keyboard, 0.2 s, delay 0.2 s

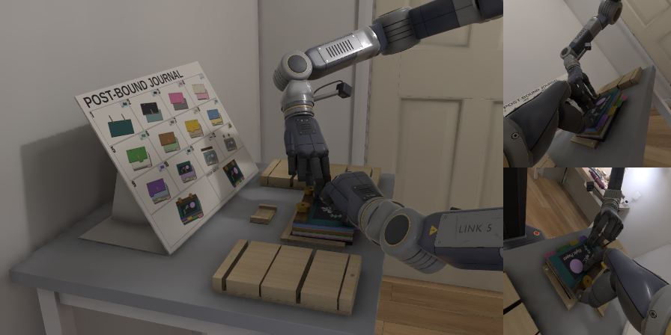R 112 360 865, 1 100 0, 15 0 -99, 45, tips 15 18 124, 24 75 125, 9 81 125, -10 40 66, -21 39 58. L 151 359 755, -19 70 69, 19 72 -67, 10, tips 16 -35 123, 23 -61 125, 6 -60 125, -10 -40 66, -21 -39 60. Base. Camera 414, -1 34 94, 100 3 0

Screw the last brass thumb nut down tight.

R> q18 x21 thumb 1 10 -2 index -1 -5 -1 middle 1 -5 0 ring 0 0 -3 little 1 0 -3 L> z28 thumb -1 1 0
